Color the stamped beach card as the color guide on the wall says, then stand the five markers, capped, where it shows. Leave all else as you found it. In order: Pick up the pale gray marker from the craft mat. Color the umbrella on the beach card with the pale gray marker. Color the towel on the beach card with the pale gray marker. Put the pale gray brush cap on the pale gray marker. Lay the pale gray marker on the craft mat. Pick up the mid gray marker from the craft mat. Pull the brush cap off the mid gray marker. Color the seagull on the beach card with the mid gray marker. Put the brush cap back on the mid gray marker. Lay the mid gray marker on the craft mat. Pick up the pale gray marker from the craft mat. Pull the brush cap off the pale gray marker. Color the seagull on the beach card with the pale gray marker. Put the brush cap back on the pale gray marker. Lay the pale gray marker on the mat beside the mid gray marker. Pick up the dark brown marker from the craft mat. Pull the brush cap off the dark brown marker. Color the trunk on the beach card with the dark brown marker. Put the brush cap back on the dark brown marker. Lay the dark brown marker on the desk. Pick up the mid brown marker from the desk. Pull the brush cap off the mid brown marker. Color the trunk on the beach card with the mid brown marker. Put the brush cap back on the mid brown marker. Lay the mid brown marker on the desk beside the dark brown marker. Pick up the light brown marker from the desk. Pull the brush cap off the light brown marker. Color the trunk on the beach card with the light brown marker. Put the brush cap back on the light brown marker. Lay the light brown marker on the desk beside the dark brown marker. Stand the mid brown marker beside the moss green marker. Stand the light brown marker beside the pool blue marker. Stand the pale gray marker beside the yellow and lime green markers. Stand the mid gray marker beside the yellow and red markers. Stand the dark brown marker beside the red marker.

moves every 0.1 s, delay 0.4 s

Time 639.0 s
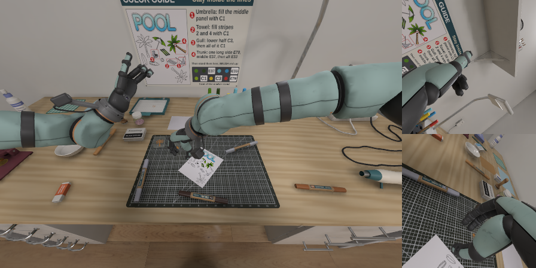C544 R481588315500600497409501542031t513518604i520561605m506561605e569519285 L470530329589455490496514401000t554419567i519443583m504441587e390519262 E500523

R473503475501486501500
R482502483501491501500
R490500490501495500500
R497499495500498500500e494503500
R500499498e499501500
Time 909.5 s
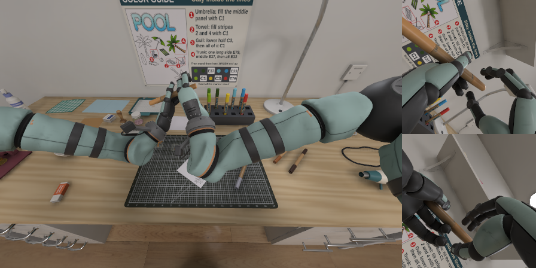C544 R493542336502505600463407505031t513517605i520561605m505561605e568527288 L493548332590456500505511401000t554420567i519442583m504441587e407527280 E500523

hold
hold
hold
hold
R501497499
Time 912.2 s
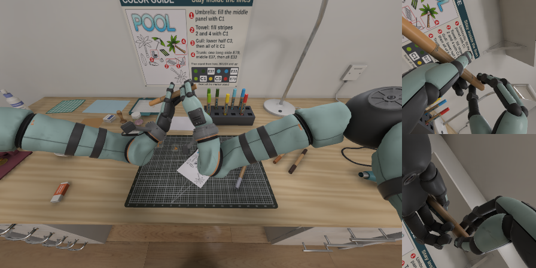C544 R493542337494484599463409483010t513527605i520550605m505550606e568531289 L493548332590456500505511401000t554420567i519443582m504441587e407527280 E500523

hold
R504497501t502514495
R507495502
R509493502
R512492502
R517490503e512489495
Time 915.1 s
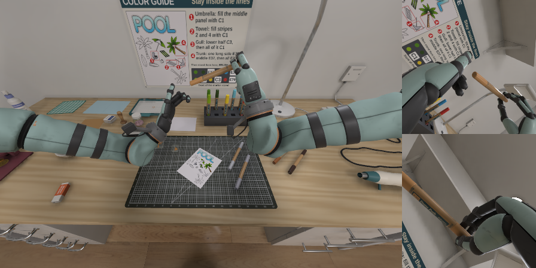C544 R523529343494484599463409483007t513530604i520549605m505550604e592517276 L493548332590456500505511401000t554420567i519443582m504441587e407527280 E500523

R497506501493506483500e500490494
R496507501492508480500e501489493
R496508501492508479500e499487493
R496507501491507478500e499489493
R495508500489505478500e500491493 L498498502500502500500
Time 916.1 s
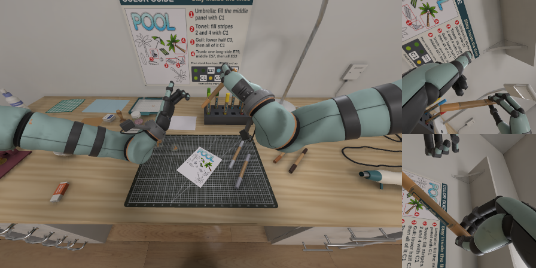C544 R520536344509507599418444512007t513530604i520549605m505550604e593506269 L493547332590456498503511401000t554420567i519443582m504441587e407526279 E500523

R487503494487485486500e504498495 L509499489500509499500
R486500492489480490500 L507497491500505499500
R486498491493476495500
R486496490496475498500
R488496491499475500500 L500499499
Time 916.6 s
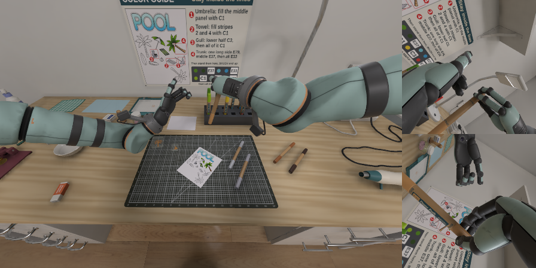C544 R515541343506529596403481512007t513530604i520549605m505550604e592499264 L493547333588457479482511402000t554420567i519443582m504441587e408526280 E500523

R489495491501475502500
R491494492503475504500
R491494493505475505500
R491494493507475505500
R491493492508476506500
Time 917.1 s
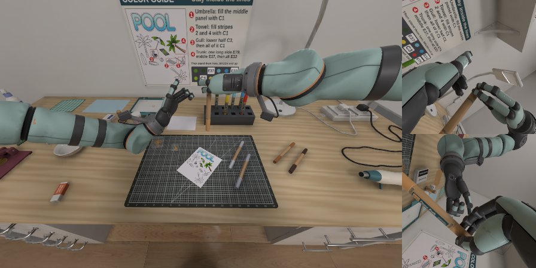C544 R505540338467537587406488469007t513530604i520549605m505550604e599507266 L494547331587456476479510403000t554420567i519443582m504441587e408526280 E500523

R491493492509477506500
R491493493510477507500
R490493493510478507500
R490493493509479506500
R492494493508482505500
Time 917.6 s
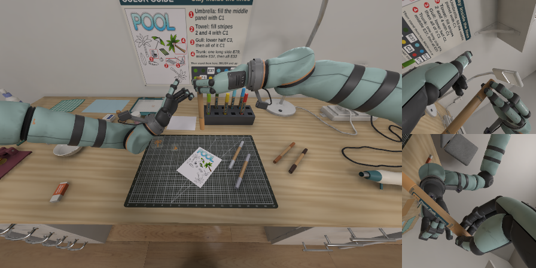C544 R499537334428524565431487429007t513530604i520549605m505550604e602531274 L494547331587456477479510403000t554420567i519443582m504441587e408526280 E500523

R493495494507486504500
R495496496505491503500
R497497497503494502500
hold
R500498498
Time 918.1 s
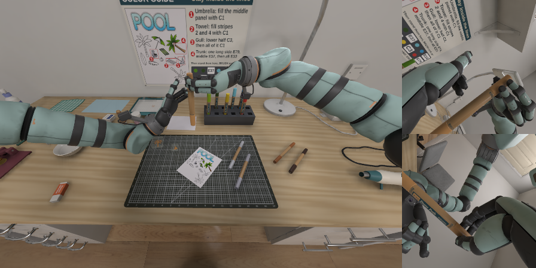C544 R494534330408507538462495408007t513530604i520549605m505550604e592541282 L494547331587456477479510403000t554420567i519443582m504441587e408526280 E500523

hold
hold
L503498497
L507497494
L511497490
L514497488499500500500
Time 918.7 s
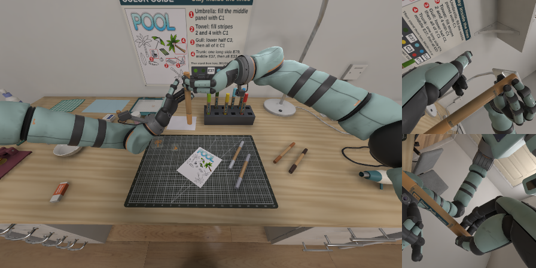C544 R492533329404502529471498404007t513530604i520549605m505550604e587541285 L494547331587456476479511403000t554420567i519443582m504441587e408526280 E500523

L513497487
Ri498490496 L511498488
L508498490
L505498493
L503498496
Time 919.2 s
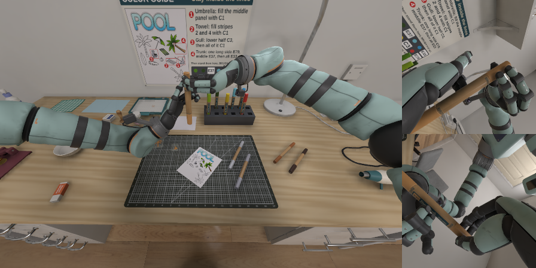C544 R492533329404503529471498404007t513530604i520549605m505550604e587541285 L498546327587456477479510403000t554420567i519443582m504441587e409525280 E500523

hold
hold
Li500505496m500505495
Li500508492m500509491
Li500508492m500508491
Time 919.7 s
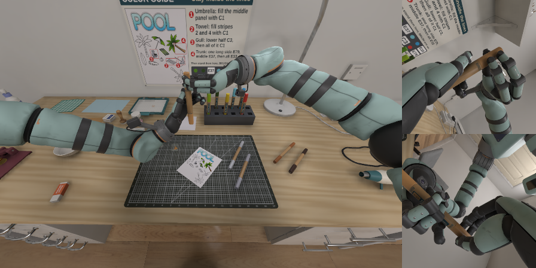C544 R492533329404503529471498404007t513529604i520549605m505550604e587541285 L502546323587456477479510403000t554420567i519443582m504441587e410525281 E500523

Li500506492m500507491
Li500505491m500506491
Li500505491m501506490
Li500504493m500506490
Li500499502m500505490
Li500500501
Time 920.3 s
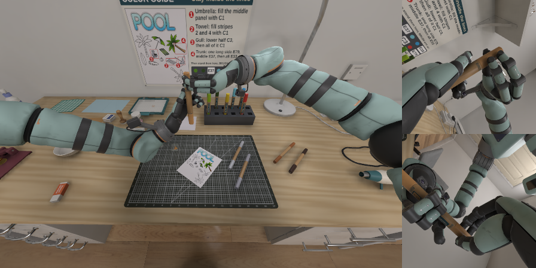C544 R492533329404503529471498404007t513529604i520549605m505550604e587541285 L502546323587456477479510403000t554420567i519450574m504449579e410525281 E500523

Li500500499m500500499
Lt498499500m500500497
Lt497498500i500502495m500500496
Lt495498499i500502494m500500494
Li500502493m500500494
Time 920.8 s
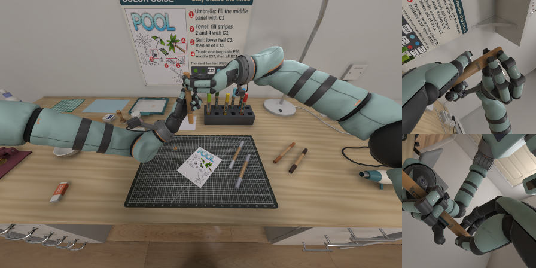C544 R492533329404503529471498404007t513529604i520549605m505550604e587541285 L502546323587456477479510403000t554420567i519455568m504458562e410525281 E500523

Li500501494m500499494
Li501500494m500499494
Lt499499500i501500494m500499494
Li500500494m500498494
Li500499494m500498494
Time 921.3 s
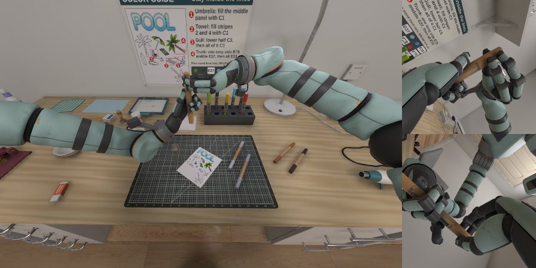C544 R492533329404503529471498404007t513529604i520549605m505550604e587541285 L502546323587456477479510403000t550418566i519458561m504458557e410525281 E500523

Lt501500501i500499495m500498494
Lt503502501i500499495m500498494
L499499498t505503501i500498495m500497494
Li500498495
Rt502512496m500493497
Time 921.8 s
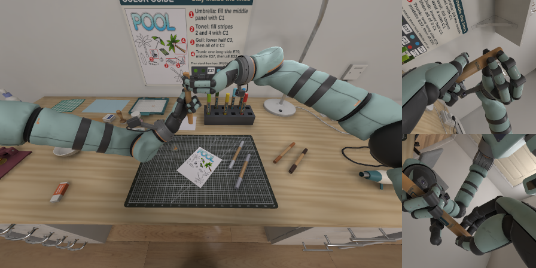C544 R492533329404503529471498404007t513530604i520549605m505550605e587541285 L502546323587456477479509403000t549417566i519458554m504459551e410525281 E500523

Li500498495
hold
hold
Rt501505498i499494498m500496498
Rt500499500i500499500m500499500
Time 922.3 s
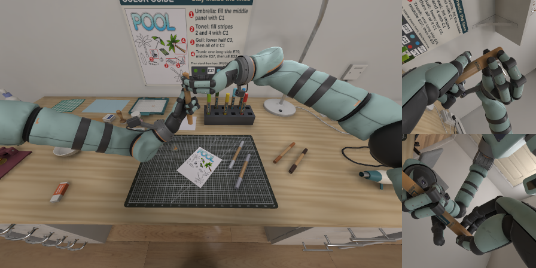C544 R492533329404503529471498404007t513531604i521550606m505551605e587541285 L502546323587456477478509403000t553419566i519459551m504461546e410525281 E500523

Ri500501500m500501500
Rt500498500i500501499m500501499
Rt500497500i499501499m499501499
Rt500496500i499501499m499501499
Rt500490501i499507499m499506499
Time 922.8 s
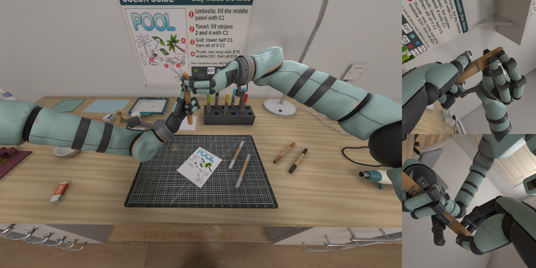C544 R492533329404503529471498404008t513531603i521551606m506552606e587541285 L502546323587457477478509403000t554419566i519460550m504462545e410525281 E500523

R501498499t500490501i499508499m500507499
Ri499507500m500507499
Rt499495500i499502500m500504499
Ri500499500m500500499 Li501497497
Rm500498500
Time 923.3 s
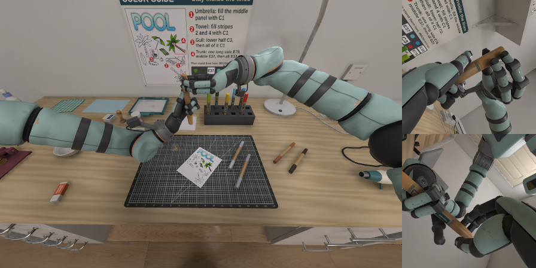C544 R492533329404503529471498404019t513526604i521557606m505558606e587541285 L502546323587456477478509403000t554420566i519460549m504462545e410525281 E500523

R502498498t500499500m500497501
R506498496
R514498494501500500500
R522498492503501501500
R521497493508503504500
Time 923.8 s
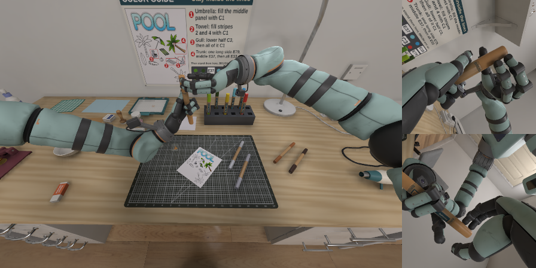C544 R492533329404503529471498404033t513518604i520562605m505564604e587541285 L502546323587456477479510403000t555420566i519461549m504462545e410525281 E500523

R512496497515506507500
R504496500520508510500 L498498499500499500500
R502496501522509511500 L493498500500497500500
R502496502523510510500 L494498501499493500500
R501495501523512508500 L500499502499489501500e503498501
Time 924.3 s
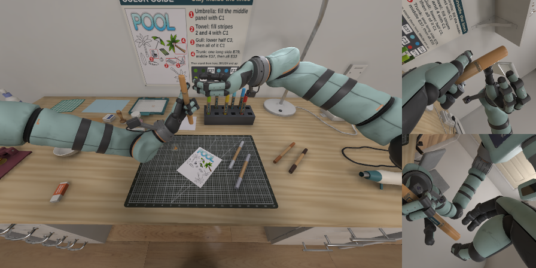C544 R500532327405498531469503405032t513517604i520562605m505562605e595542281 L502546323587456477479510403000t555420566i520461548m504462545e410525281 E500523

R501496500522513505500 L505500502499488502500
R501497500522514503500 L507501501499491501500
R500497500522516501500 L505501500499495500500
R500497500521516500500 L502500500
R500497500520516497500
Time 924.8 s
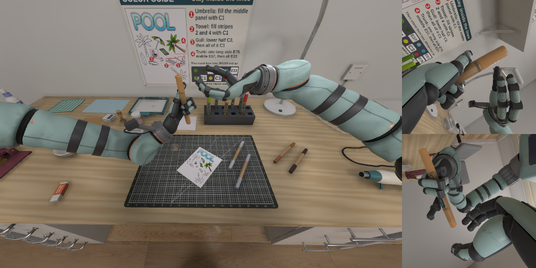C544 R503529328415467541449533421032t513517604i520562605m505562605e602550277 L501546324589456486489508401000t555420566i520461548m504462545e409524280 E500523

R499498500520517494500
R499498499519517493500
R499498499519517492500
R498499499519516490500
R498499499518515488500
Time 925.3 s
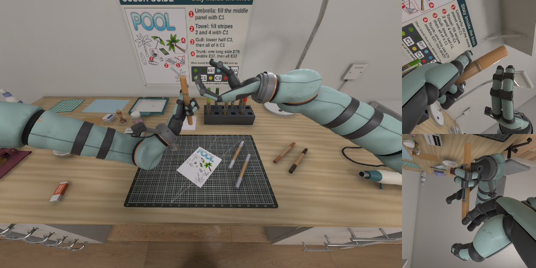C544 R503528329428448546431559459032t513517604i520562605m505562605e606552273 L503547325590457495498507400000t555420566i520461548m504462545e411525281 E500523

R498499498517515486500
R499499498517514485500e483438490
R500499499517514484500
R499500499517513484500
R499501499517512483500
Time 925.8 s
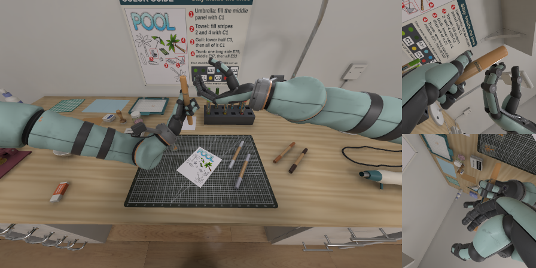C544 R503528329433442547437577506032t513517604i520562605m505562605e609532269 L503547325590457495498507400000t555420566i520461548m504462545e411525281 E500523

R499502499517511482500 L500498499
R498501498518509481500e481480498
R498500497518508480500e485489501
R498501497517508481500e487493503
R498501497517507481500e489496505
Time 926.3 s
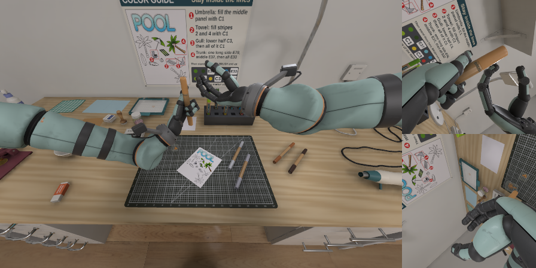C544 R502529329428447545468583546032t513517604i520562605m505562605e599505264 L503547326590457495498507400000t555420566i520461548m504462545e411525282 E500523

R498501497517505481500e492501506
R498502497518503481500e495504507
R497503497518502480500e496507508
R498501497518501480500e500507506
R498501497518500480500e502509506
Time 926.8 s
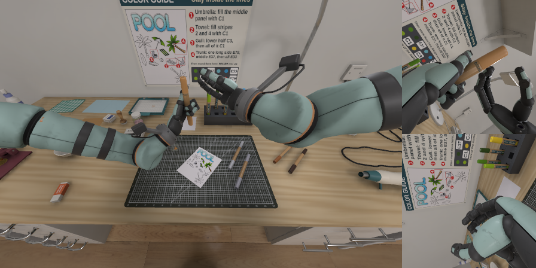C544 R501531329417461541506567574032t513517604i520562605m505562605e591498263 L503547326590457495498507400000t555420566i520461548m504462545e411525282 E500523

R498500497518500481500e502508506
R498501497516500482500e500506505
R497501497514500484500e500506505
R492500499511500488500e496506508
R485499503507500493500
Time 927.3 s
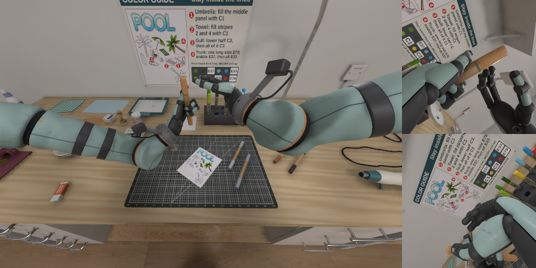C544 R500533327408482534528531591032t513517604i520562605m505562605e591499265 L503547326590457495498507400000t555420566i520461548m504462545e411525281 E500523

R483499504503500497500
R485499503
R491499501
hold
R500498499
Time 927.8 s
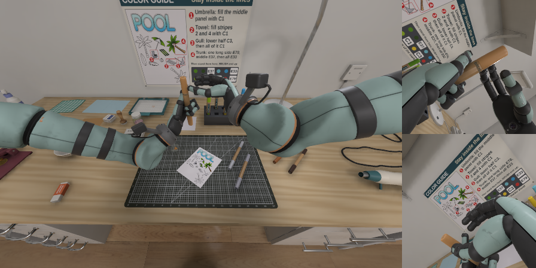C544 R497535327405499532532502595032t513517604i520562605m505562605e588501268 L503547326590457495498507400000t555420566i520461548m504462545e411525281 E500523

hold
hold
R500498498501500499500
R500498497502500498500
R499498496504500497500
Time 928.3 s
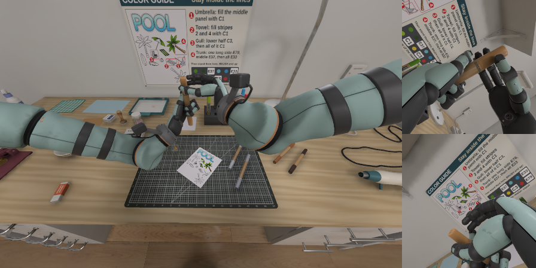C544 R492535329405500532532500595032t513517604i520562605m505562605e584501270 L503547326590457495498507400000t555420566i520461548m504462545e411525282 E500523

R498497496505500496500
R499497496504500497500
R499498497503500498500
hold
hold
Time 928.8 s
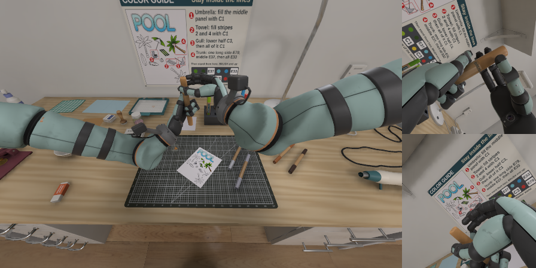C544 R491535328405502532532495595032t513517604i520562605m505562605e584501270 L503547326590457495498507400000t555420566i520461548m504462545e411525282 E500523

Rt500502500i500498500m500497500
Rt500504500i500496500m500494500
Ri500496500
Rt500504500i500496500m500494499
Rt500504500i500496500m500494499
Ri500496500m500495500
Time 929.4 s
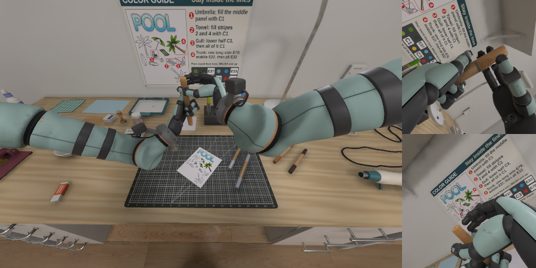C544 R491535328405503532532491594031t513518604i520562605m505561606e583500270 L503547326590457495498507400000t555420566i520461548m504462545e411525282 E500523

Rt500504500i500496500m500496500
Rt500504500i500496500m500496500
Rt500504500i500496500m500495500
Rt500504500i500496500m500495500
Rt500499500i500496500m500501500
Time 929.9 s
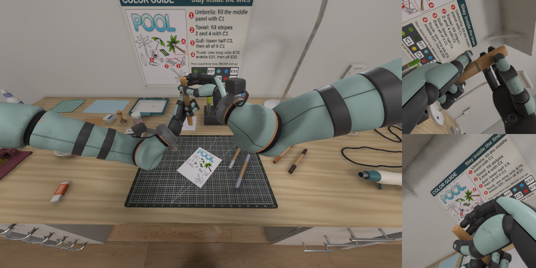C544 R491535328405503532532491594017t513523604i520555605m505551605e583500270 L503547326590457495498507400000t555420566i520461548m504462545e411525282 E500523

Ri500496500
Ri500495500m500501499
Rt500502500i500499500m500498500
Rt501514496i499495498m500493497
Rt502525491i497491496m499488495
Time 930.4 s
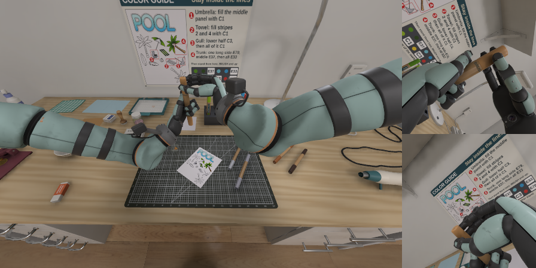C544 R491535328405503532532491594011t513526605i520549605m505549606e583500270 L503547326590457495498507400000t555420566i520461548m504462545e411525282 E500523

R500498498t503530486i497486493m499486492 Lm500496499
R500496498 Li500498498m500497499
R500494498i497485493m498485492
R500492498i496486494 Lm500498499
R500491498t504529486 Lm500497499
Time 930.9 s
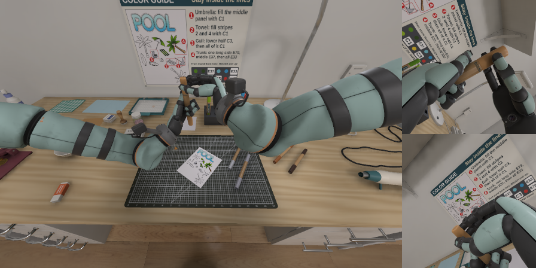C544 R491535327405503532532491594007t513528604i520547605m505548605e583500270 L503547326590457495498507400000t555420566i520461548m504462545e411525282 E500523

R500490499
R500490499501500500500
Li500496497m500495498
Li500497498
Lm500496499
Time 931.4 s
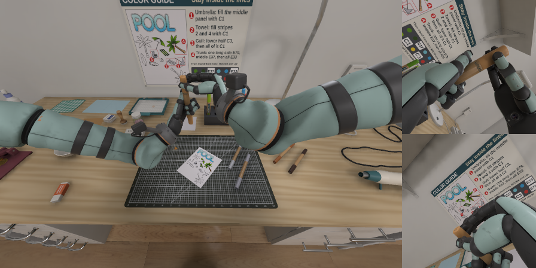C544 R491533327405504532532491594006t511528604i518546605m508547605e583499269 L503546326591458495498508400000t555420566i520461548m504462545e411524281 E500523

Li500498498
R500499498t507529486m496485492
hold
hold
R500499498m499487493
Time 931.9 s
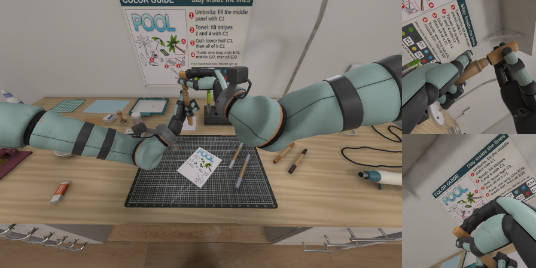C544 R491531327405503532532490594006t511528604i518546605m508547605e583498268 L503547326590457495498507400000t555420566i519461548m504462545e411525281 E500523

hold
Li500498498m500498499
Lm500497499
hold
R500496498t502525489i500488495m500490495 Li500497498m500496499
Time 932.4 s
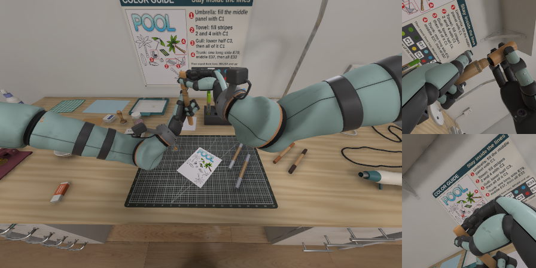C544 R491531327405503532532490594006t514528604i518547605m504546605e583498268 L503547326590457495498507400000t555420566i519461548m504462545e411525282 E500523

R500493498t501522491i500490496m500492496
R500489498t501519493i500492497e505502500
R499483498t501518494e506501498
R499483497t502516494i499493497m499492495
R500487498m499492496
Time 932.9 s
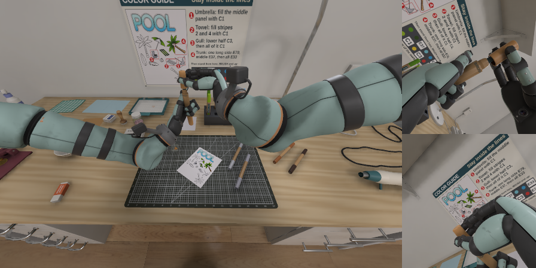C544 R491531327405503532532490594006t514528604i518547605m505546605e583498268 L503547326590457495498507400000t555420566i519461548m504462545e411525282 E500523

R500491498t502515495i499494498
R500495498m499493497
Rt502514495
hold
R500499499
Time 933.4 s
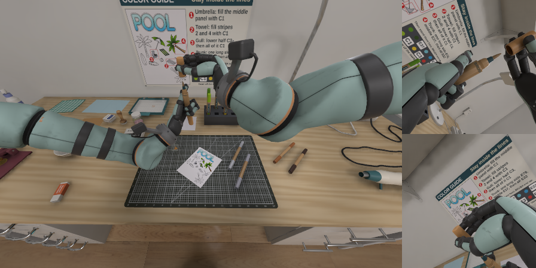C544 R490524326405503532532490594007t513528604i520547605m506547605e585496266 L503547326590457495498507400000t555420566i519461548m504462545e411525281 E500523

Rt502514496i499494498
hold
hold
R500499499
hold
R500498499
